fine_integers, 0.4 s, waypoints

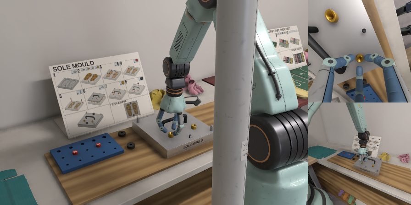R 430 -88 81, 1 0 -100, -49 87 0, 29, tips 0 -23 147, 19 11 146, -20 11 146. Base. Camera -297 527 657, 73 -53 -44, -58 -82 3
43043,-8836,8148,-8021,30323,-22,2924,0,-2282,14659,1930,1124,14647,-1987,1098,14618,0,0,0

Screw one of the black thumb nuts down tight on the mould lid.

46794,-5681,12250,-8029,30323,-22,4222,0,-2914,14657,2526,1476,14656,-2524,1456,14619,-7,-20,0
